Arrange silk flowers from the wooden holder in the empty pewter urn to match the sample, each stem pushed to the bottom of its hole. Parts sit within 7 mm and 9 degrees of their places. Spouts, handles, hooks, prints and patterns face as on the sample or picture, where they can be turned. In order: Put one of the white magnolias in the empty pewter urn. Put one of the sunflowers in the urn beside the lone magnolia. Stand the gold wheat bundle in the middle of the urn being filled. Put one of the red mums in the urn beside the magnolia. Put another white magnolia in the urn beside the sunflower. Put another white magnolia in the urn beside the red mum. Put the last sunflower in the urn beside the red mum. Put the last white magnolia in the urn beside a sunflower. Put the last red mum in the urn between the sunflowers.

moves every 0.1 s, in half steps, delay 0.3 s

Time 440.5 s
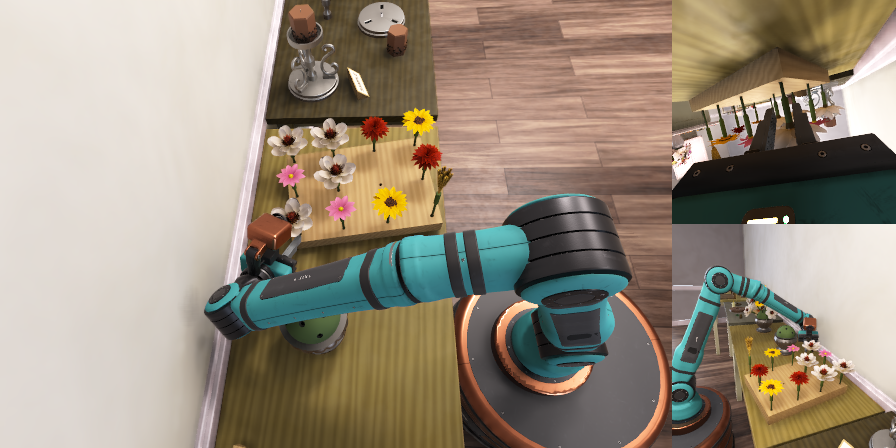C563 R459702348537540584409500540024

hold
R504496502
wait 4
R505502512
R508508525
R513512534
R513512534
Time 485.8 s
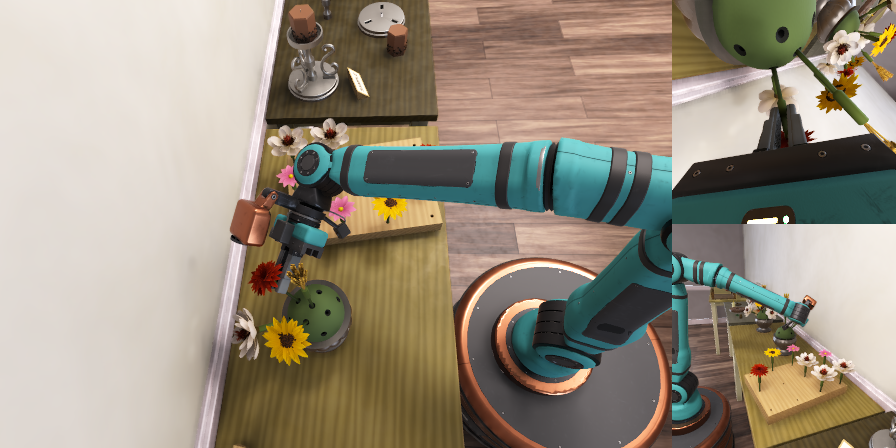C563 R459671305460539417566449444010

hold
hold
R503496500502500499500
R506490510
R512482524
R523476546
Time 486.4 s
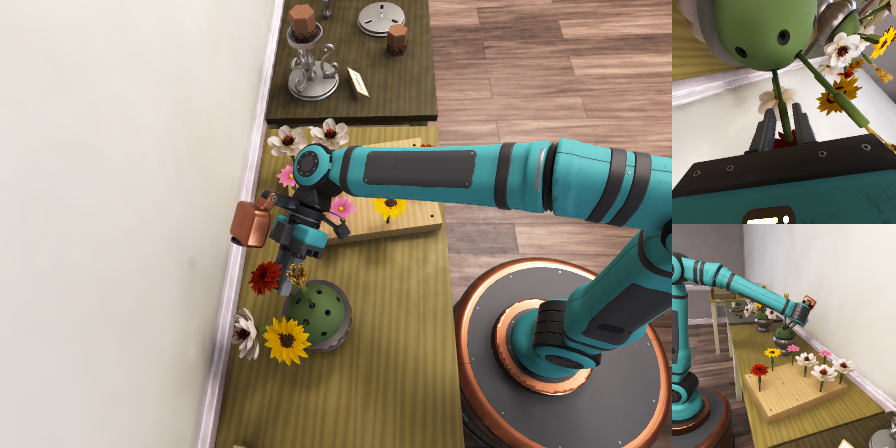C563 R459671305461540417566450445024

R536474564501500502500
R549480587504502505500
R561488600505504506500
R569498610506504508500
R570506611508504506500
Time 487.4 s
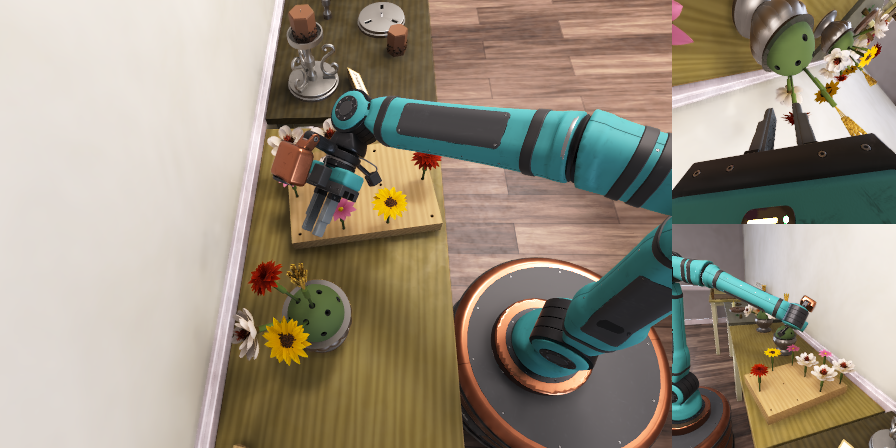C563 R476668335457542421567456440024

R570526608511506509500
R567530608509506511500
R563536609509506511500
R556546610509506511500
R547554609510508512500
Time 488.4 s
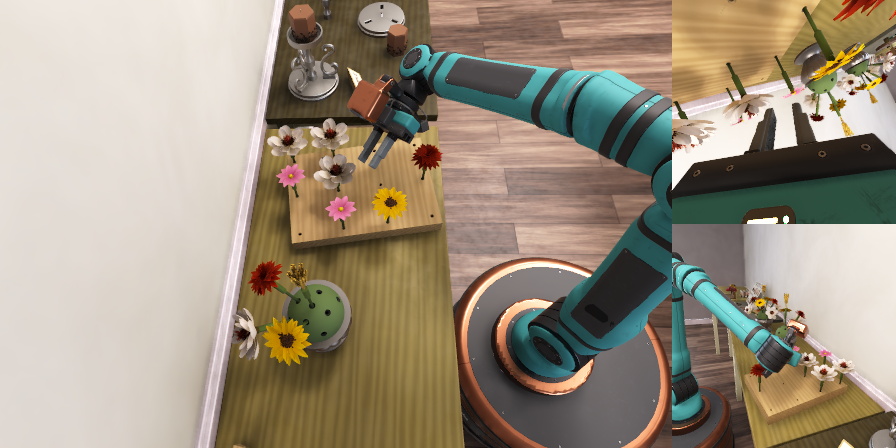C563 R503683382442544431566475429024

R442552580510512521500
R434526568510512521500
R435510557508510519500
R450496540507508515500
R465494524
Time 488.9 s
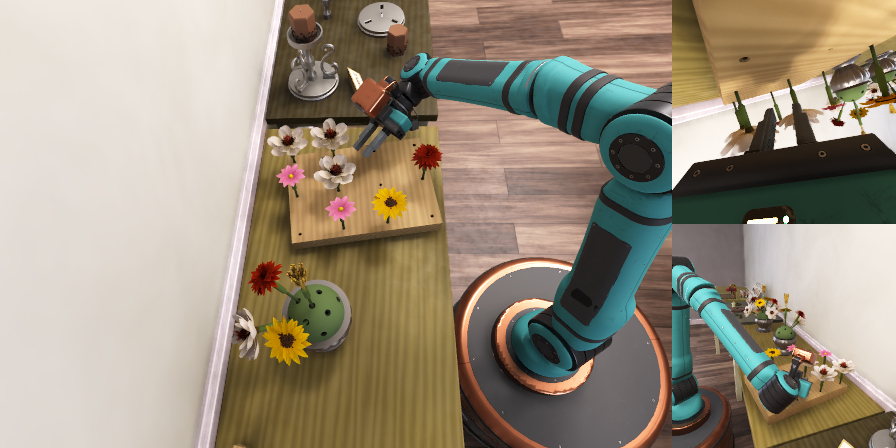C563 R496700404430538440562491422024

R479494512502504506500
R488496507
hold
hold
R500496497
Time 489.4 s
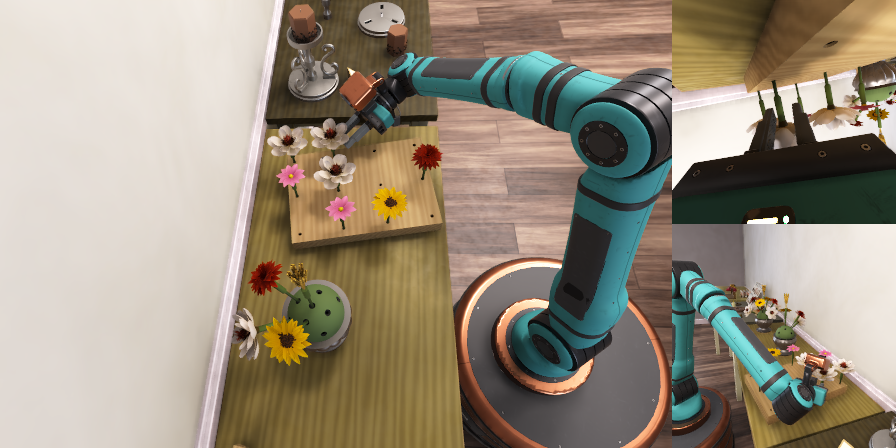C563 R487701412424534444559499419024

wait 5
R500496497
hold
hold
R491502489
R481506484
R472510479
R472510479
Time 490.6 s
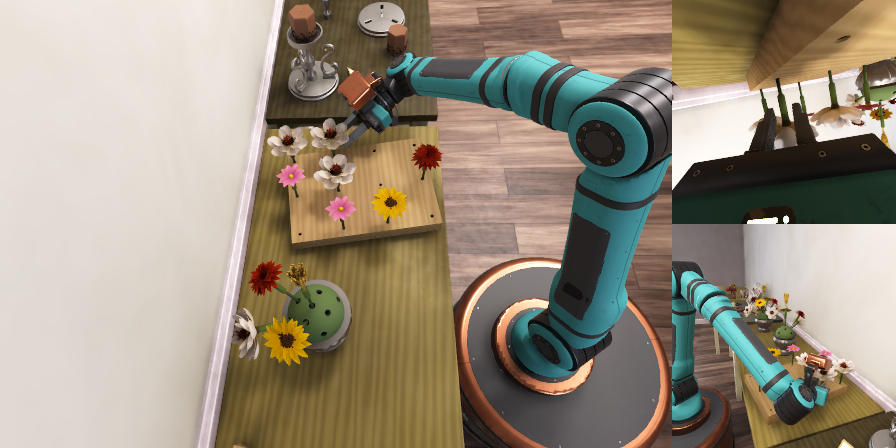C563 R486701412424534445559500419024

R480506483
R488502489
R495498494
hold
hold
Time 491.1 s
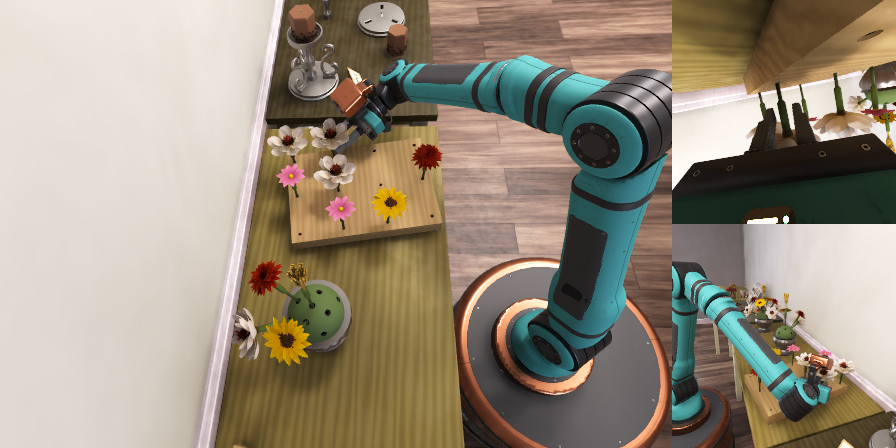C563 R481703409424534445559499419024

R502496499500500500476
hold
hold
R502498496
hold
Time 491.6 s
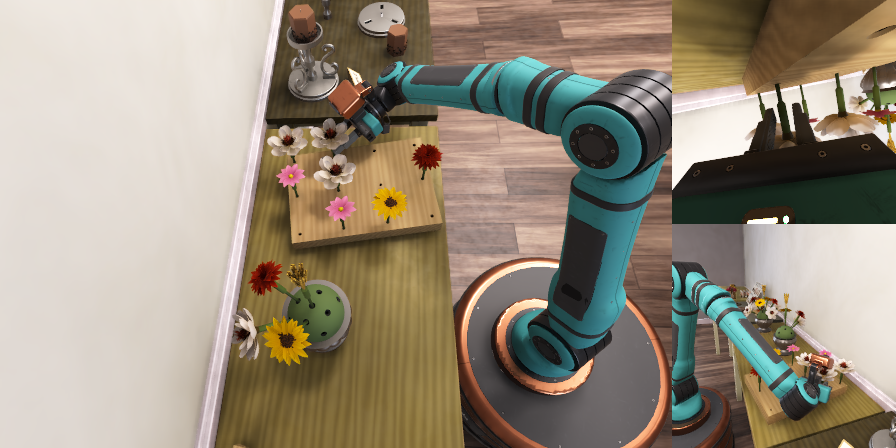C563 R481703408424534445559499419011

hold
hold
R500484497
R500468497
R502448499
R502434496501500502500
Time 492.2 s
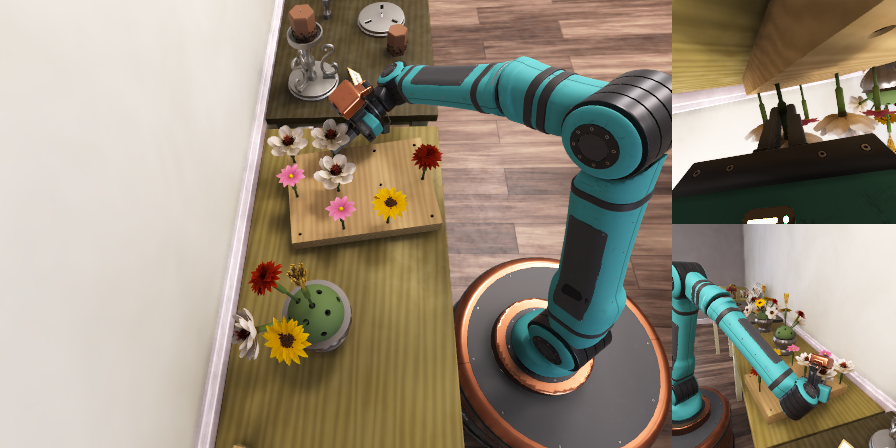C563 R481703408424534445559500419010

R501418492504500502500
R500404482507498502500
R499392464515496506500
R501388445524496506500
R499390425531494508500
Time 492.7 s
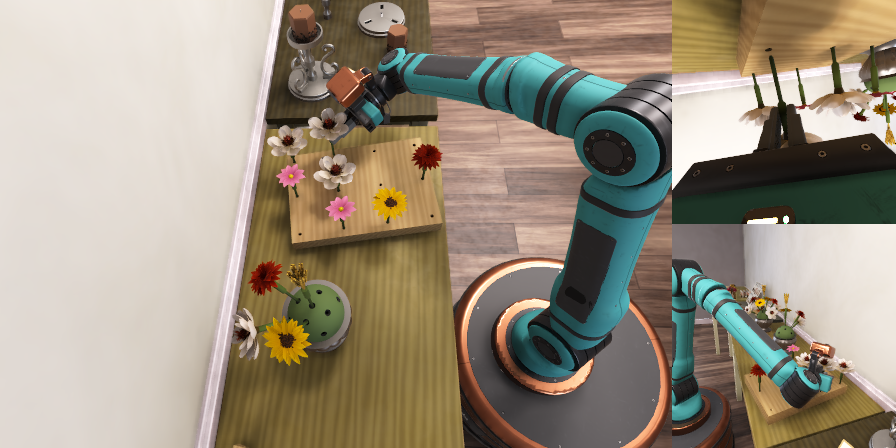C563 R480689407424535445559501419010

R501398408535492510500
R503418395535490510500
R507436384533490509500
R512458375532490507500
R516474367531490505500
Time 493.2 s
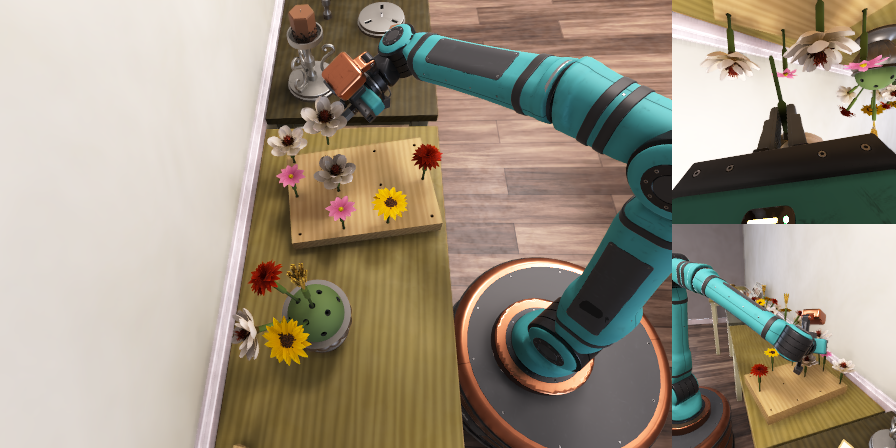C563 R480669394424541449562519424010

R516486364529490504500
R519494364527490504500
R519500364525490502500
R519502364525490502500
R519504364525490502500
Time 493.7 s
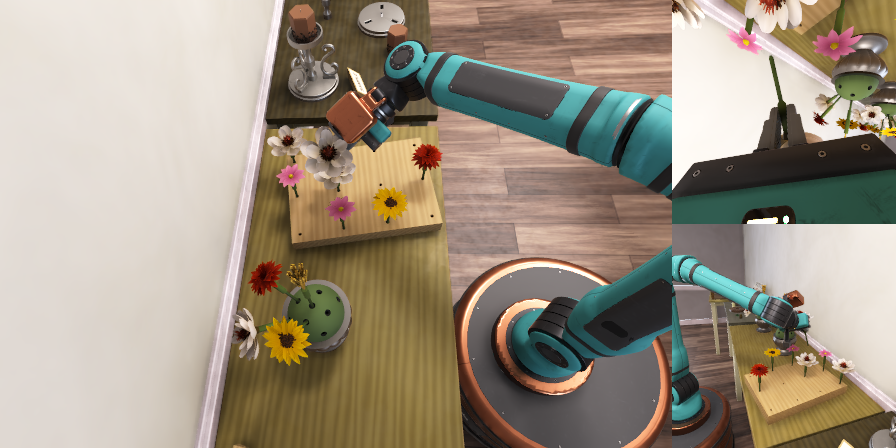C563 R482661366426549454566539435010

R519504364525490502500
R520506365525490502500
R519506367525490502500
R517506365525490502500
R516508367525490502500
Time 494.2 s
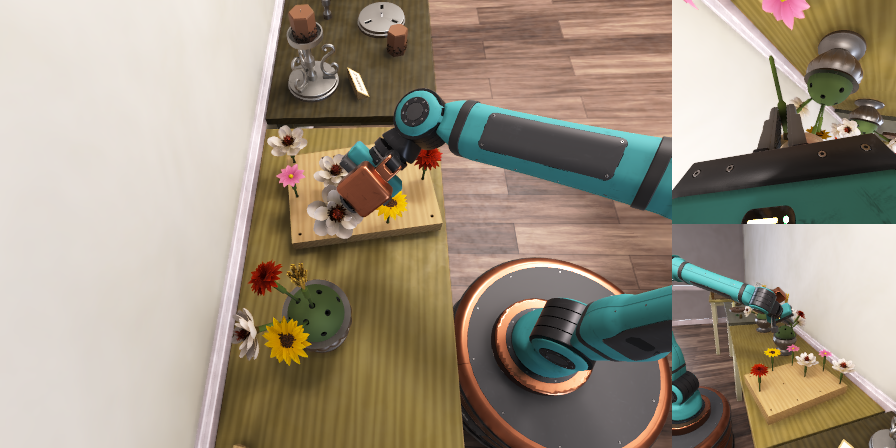C563 R485663337428557460569551449010

R516510367525490502500
R513512366525488502500
R510516366525488502500
R506520367524488503500
R500530372523488502500
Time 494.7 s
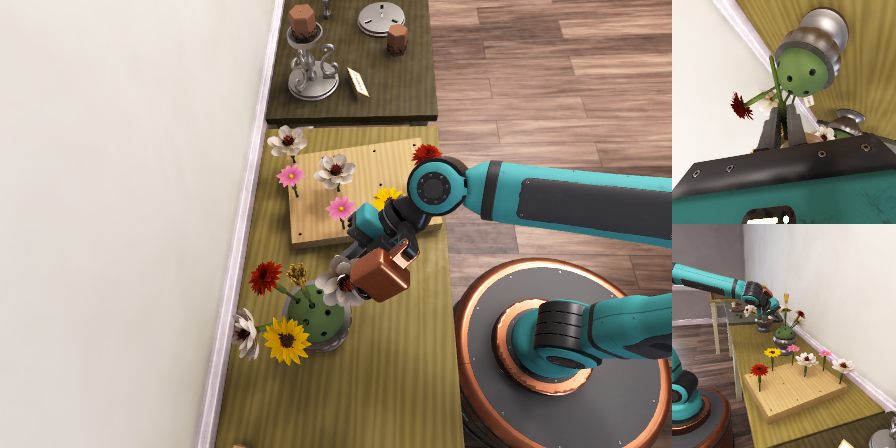C563 R489665305430564467572562467010

R493538380523488502500
R486548399520488502500
R480548420517490501500
R481542446511492501500
R484532466
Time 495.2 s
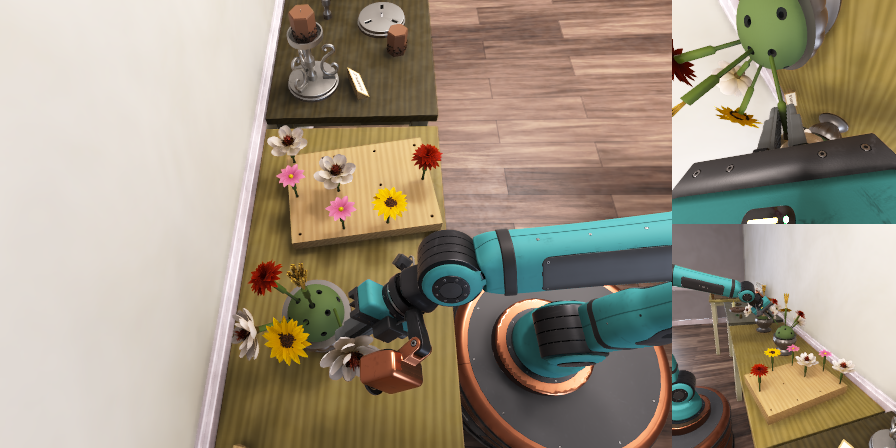C563 R488671281432568473573567483010

R493518482503498500500
R498508491
R499504496503500500500
hold
hold
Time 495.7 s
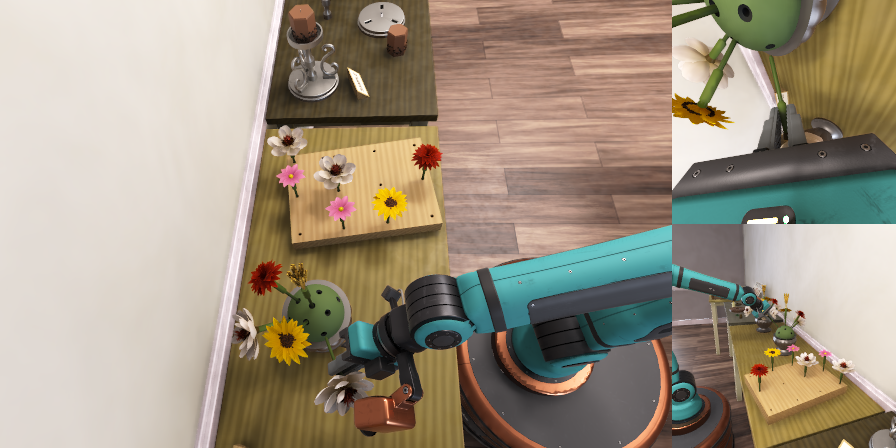C563 R485679271432569475573568491010

hold
hold
hold
R503498500
R503498503
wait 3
R501502504500498500500
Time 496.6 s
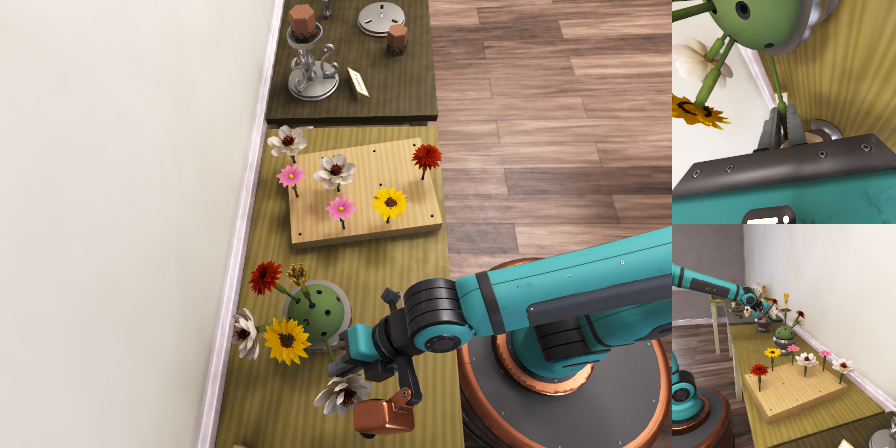C563 R484680271432569476573568492010

R499506508498498501500
R496508514
R494508518
R492510522
R492510525
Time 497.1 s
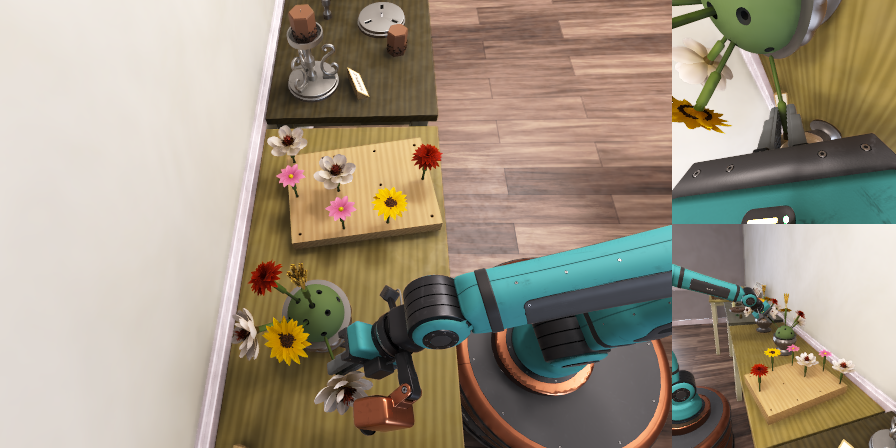C563 R484681272432569475573568492010

R492512525
R492512525
R491512526
R492512525
R494508518
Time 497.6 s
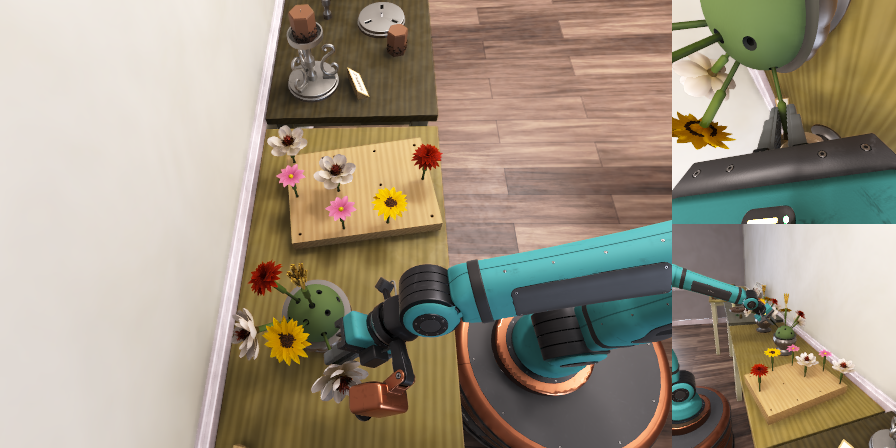C563 R482683276432569474572568492010

R496504511
R500502506
hold
hold
R501502502499500498514
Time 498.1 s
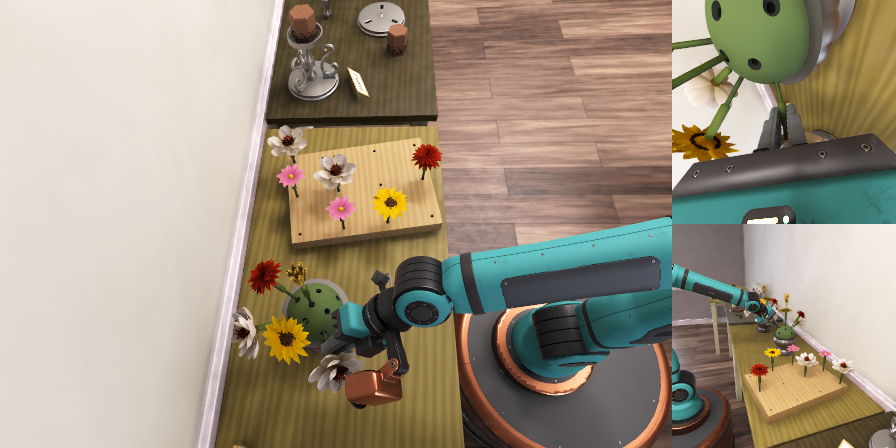C563 R481685280432569475572569492010

hold
hold
hold
R504496499
R513486503
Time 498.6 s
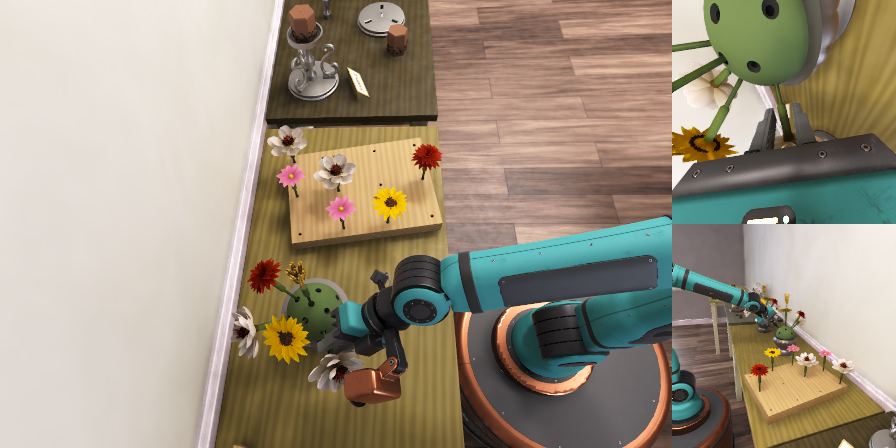C563 R480685281432569474573568492024

R524474506
R539458522
R548450541496502498500
R546454574490506498500
R538464601483508496500
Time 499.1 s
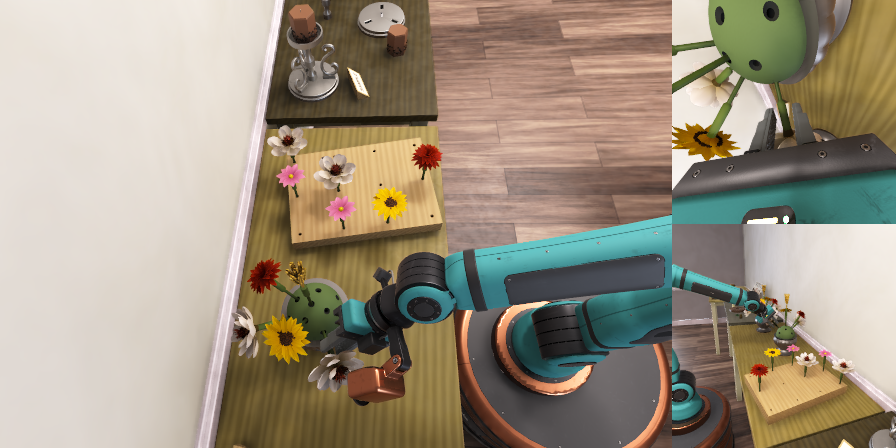C563 R484682282432569474573568492024

R528476620479510494500
R520486629478510492500
R514492635478510492500
R511498637478512492500
R508500640477512491500
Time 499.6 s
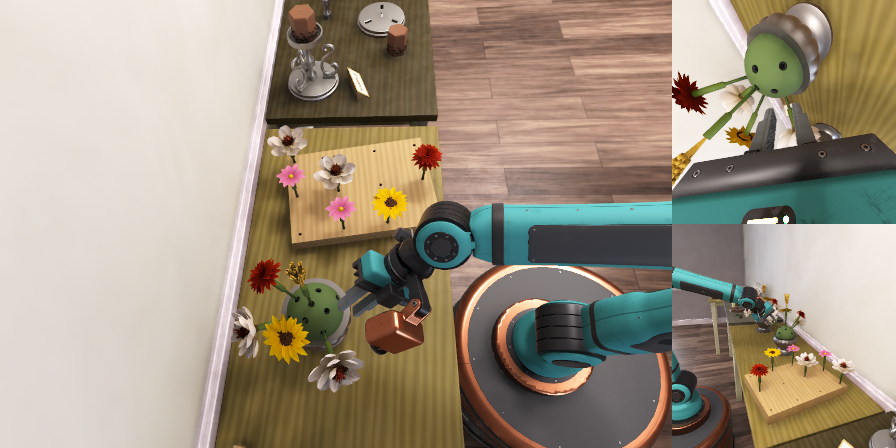C563 R492675302433568469574564481024

R508500640475512492500
R506502641475512492500
R505502640475512492500
R503502641475512492500
R503504641475512492500
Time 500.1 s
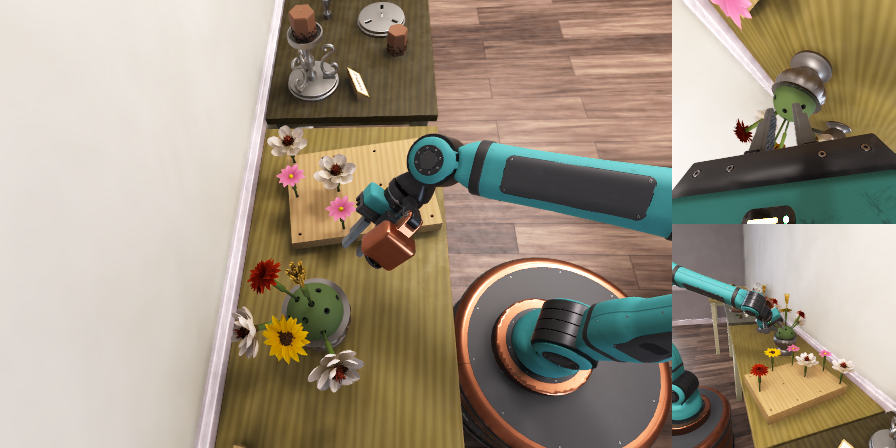C563 R494675332434565462575555464024

R502506642475512492500
R501506641477512491500
R499508639475512492500
R498510638475512492500
R492518637474512491500
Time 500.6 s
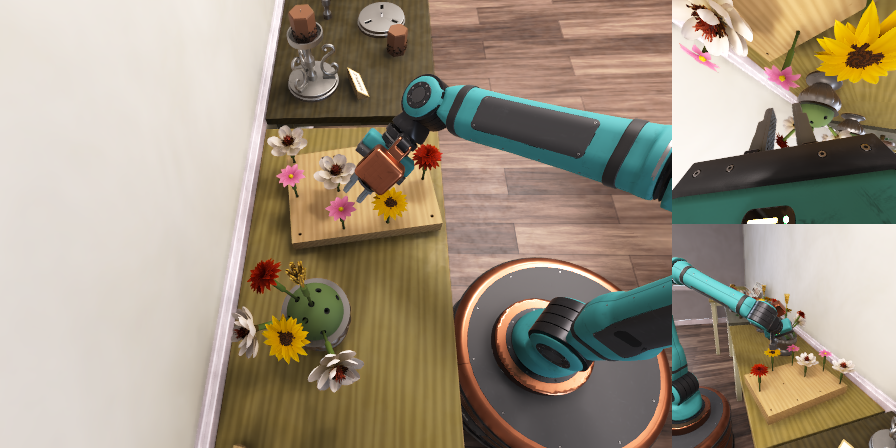C563 R494676362434561456574542448024

R486524635474512491500
R473540627472514492500
R462552616472516495500
R444568594472516495500
R428578573473516496500
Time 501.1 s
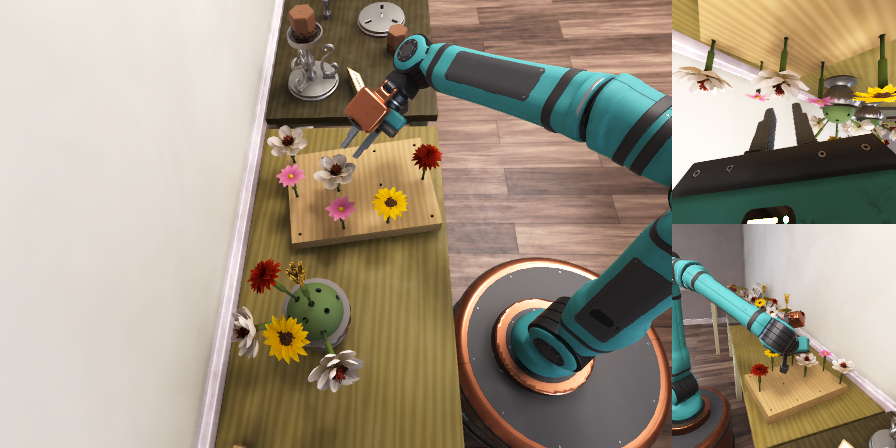C563 R493679390434557450572527436024

R412580551473516496500
R401574534475516498500
R399554517477512501500
R407534508481510503500
R428516501486508502500
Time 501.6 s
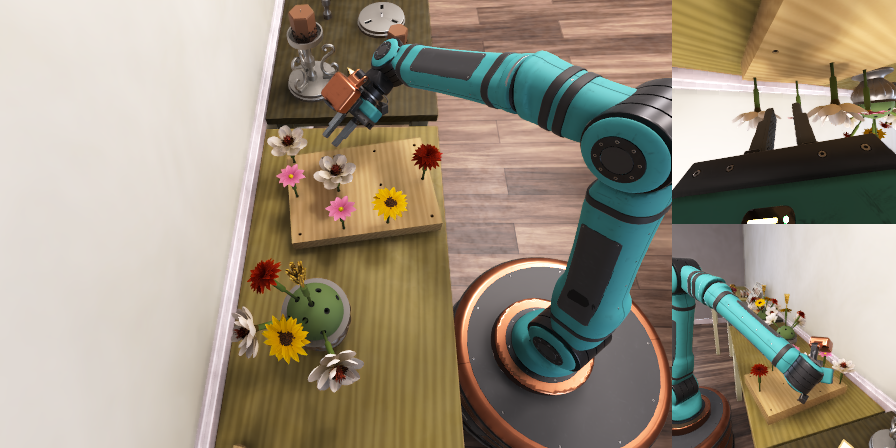C563 R479695408430548447564510424024

R449506498491506502500
R469500497496504501500
R483498496
R492496496
hold
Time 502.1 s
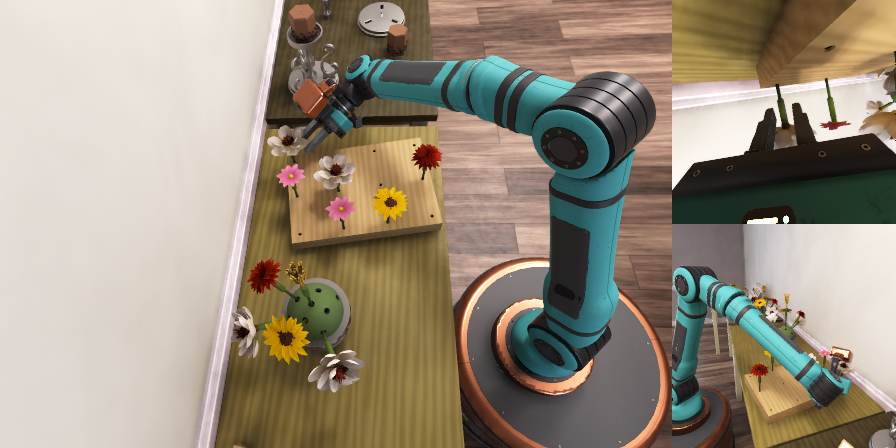C563 R462702410426541446559500419024

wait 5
R502496496
hold
hold
hold
R491502489
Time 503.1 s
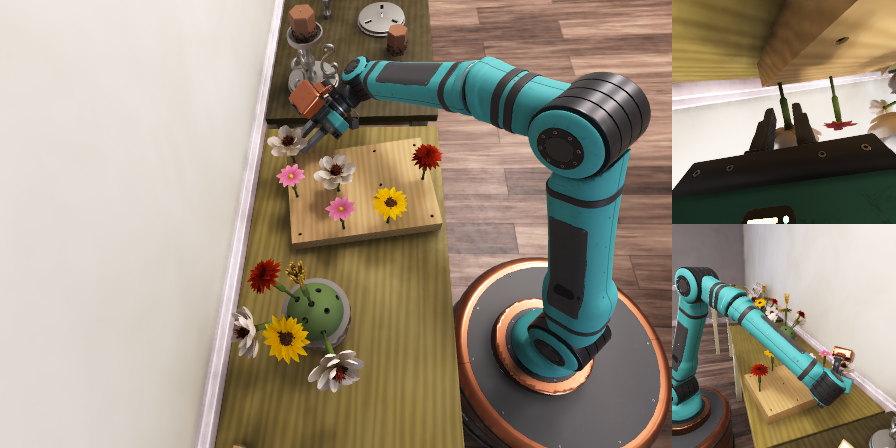C563 R460702410426541446559500419024

R480506483
R474512478
R474512478
R480508483
R488504489
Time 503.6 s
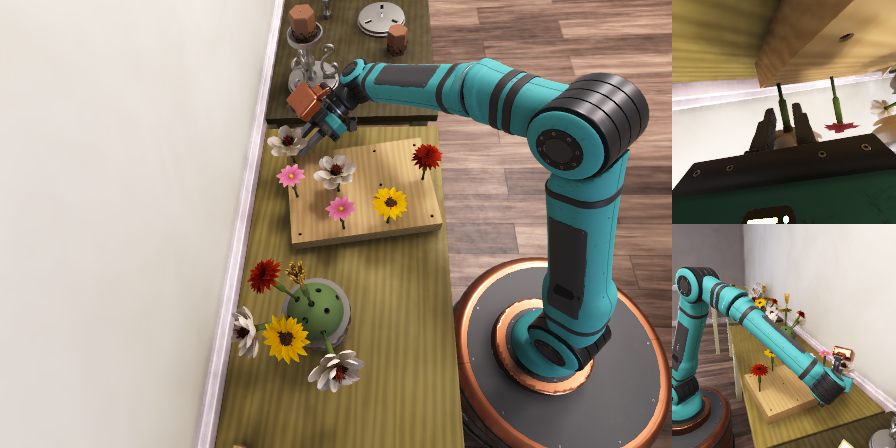C563 R458703408426541446559500419024

R496500495
hold
R500496497498500501476
hold
hold
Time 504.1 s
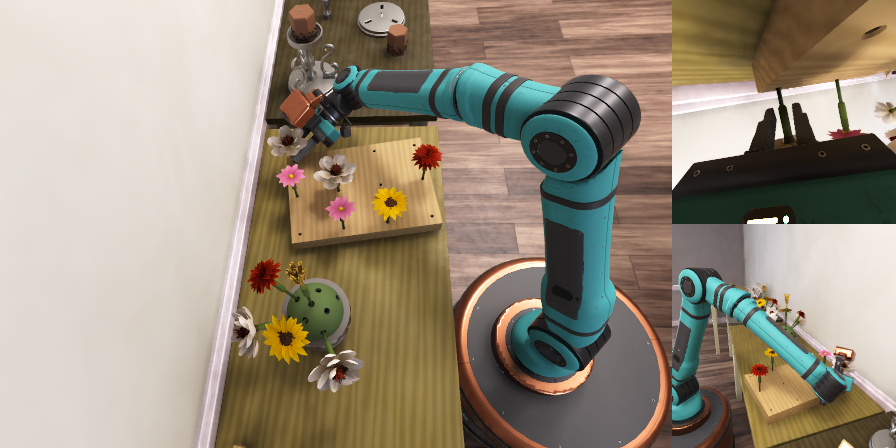C563 R454705406426541446559500419024

hold
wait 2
R502486496
R502472496
R502450496
R500436497
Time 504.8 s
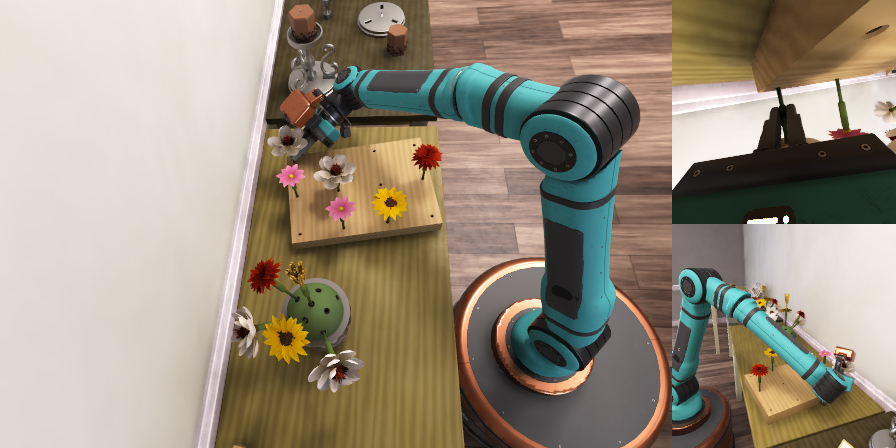C563 R454704406426540446559500419010

R502420496499502498500
R502408490496504495500
R506394476489508491500
R509384461480510485500
R512388443473514481500
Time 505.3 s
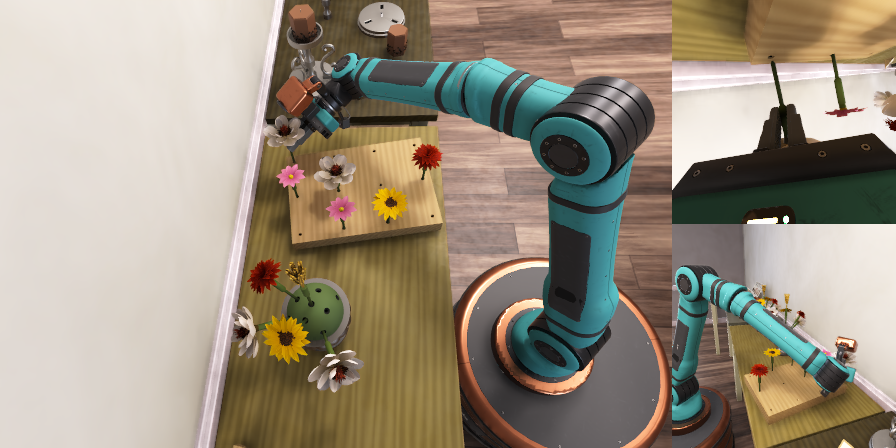C563 R454693405426541446558499419010

R513404432471516478500
R511430417469518476500
R512454409467518476500
R512476399467516476500
R509492393467516476500
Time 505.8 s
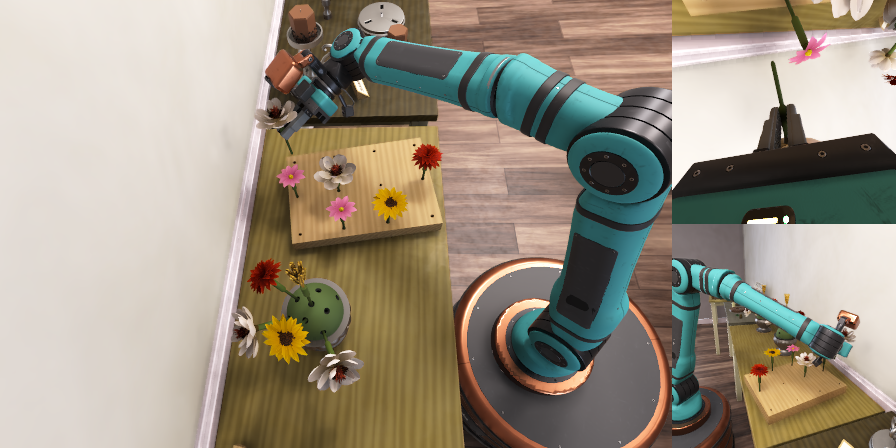C563 R456671395426541446549478416010

R510506387467516476500
R510514384465516474500
R512518383465518474500
R512522383467518473500
R510524382468516475500
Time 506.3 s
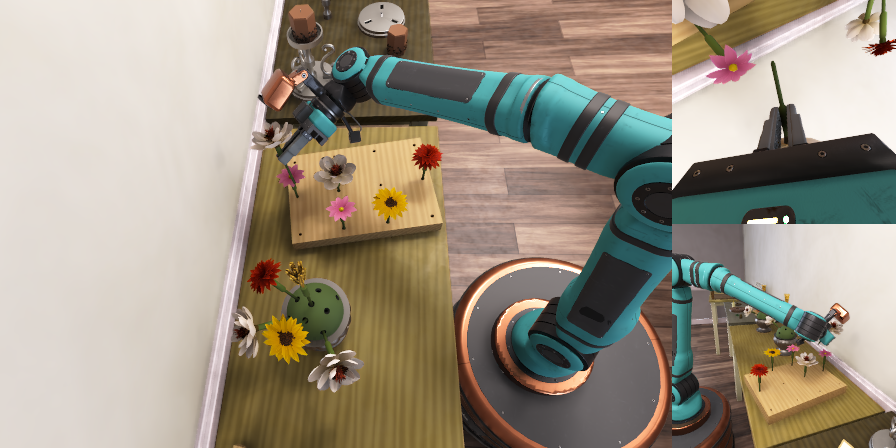C563 R458668371427541445530447421010

R510526382467516476500
R510528387468516477500
R511528392469516479500
R510526406473514481500
R510522421477510482500
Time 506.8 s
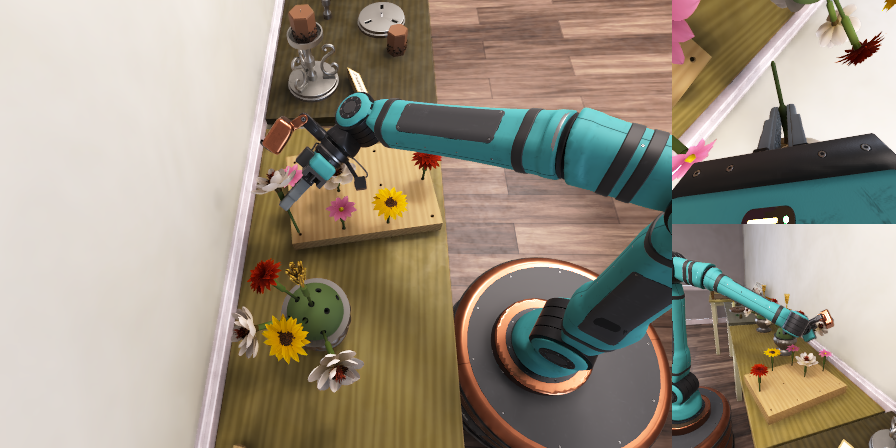C563 R459673348428541444510426433010

R508516444484506487500
R506512464489504493500
R503506479495502497500
R503502487496502498500
hold
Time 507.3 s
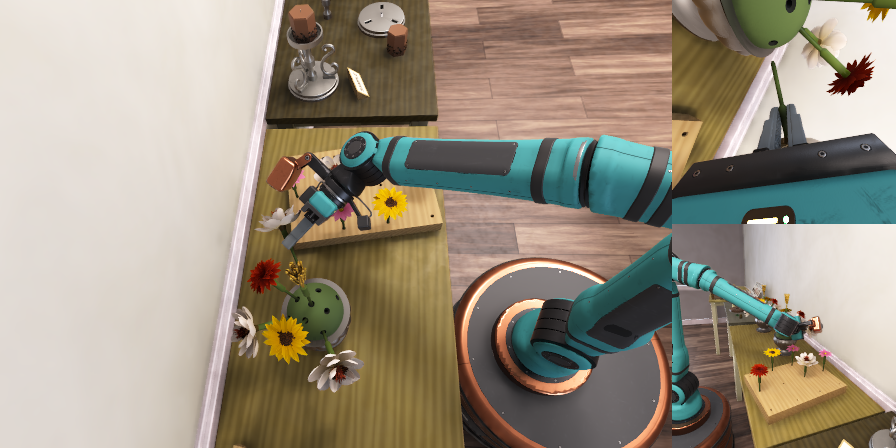C563 R461679330428540443494415448010

R502498496
hold
hold
R505500493500502500500
R508502491
R510506484501502502500
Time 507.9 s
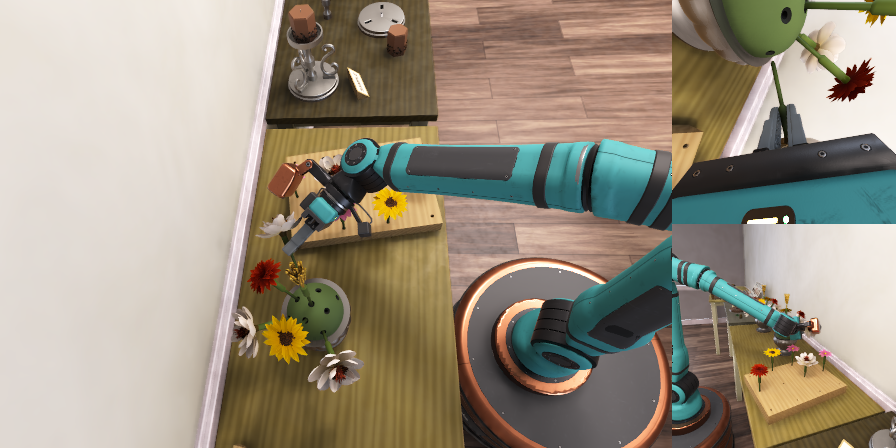C563 R461680328428539443493414450010

R510508481
R509510477
R511510475
R512510474
R512510474
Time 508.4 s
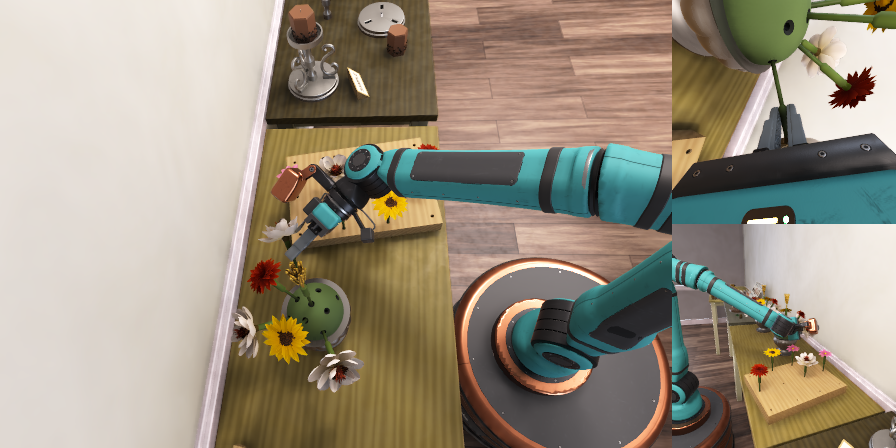C563 R462681326427539444493414449010

R512512471
R512512474
R509508479
hold
hold
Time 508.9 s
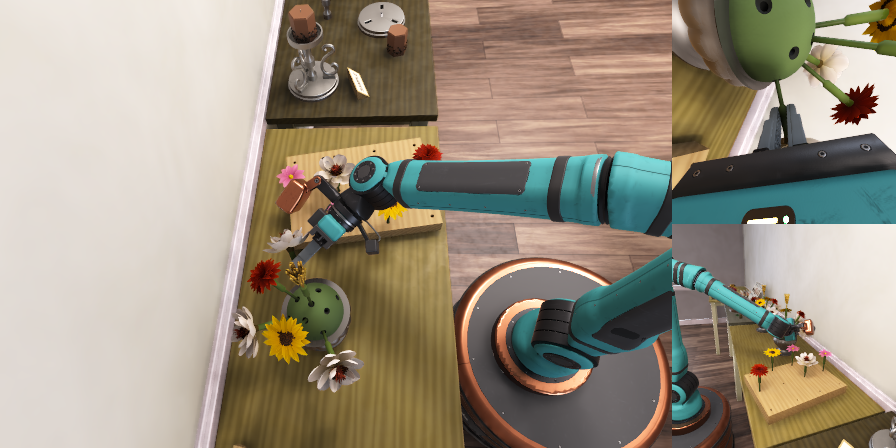C563 R464684320427539444493414449010

R502500496
R502500496500500500500
hold
hold
R500500497500500500514
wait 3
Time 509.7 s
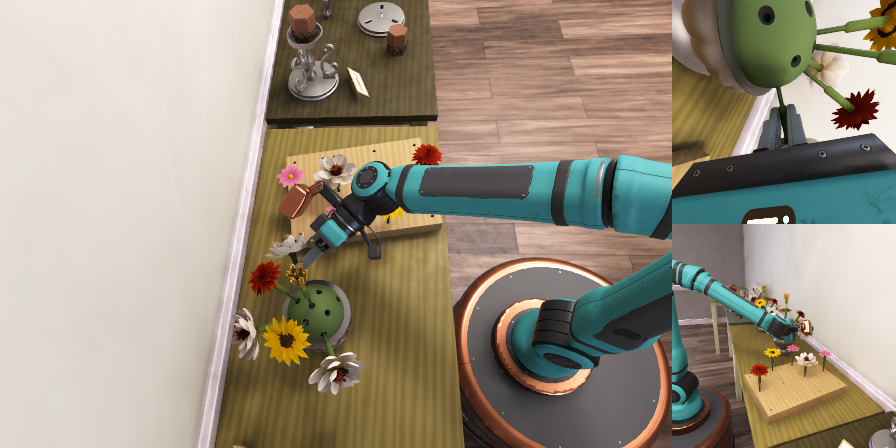C563 R465685319427539444493414450010

R504498502
R512492508
R523486515
R543478526503500500500
R564474532507500502500
R589478535518502503500
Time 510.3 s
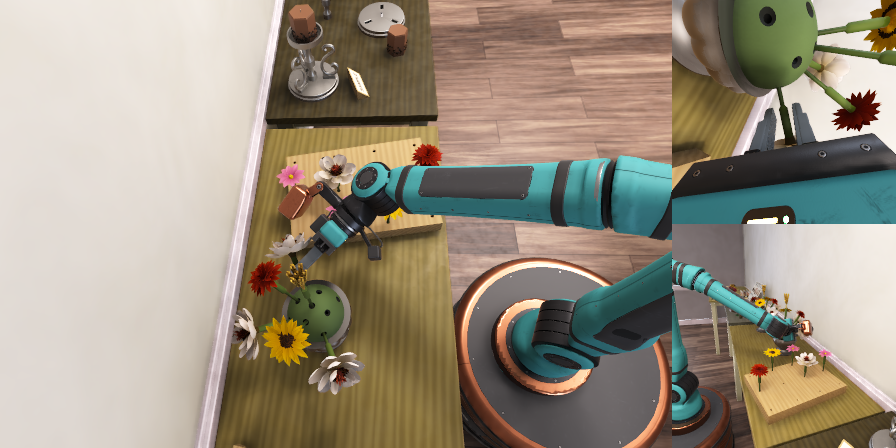C563 R465685319427539444493414450024

R605488529528504505500
R615502521536504506500
R616512517542504506500
R612522515545504507500
R606530518546502508500
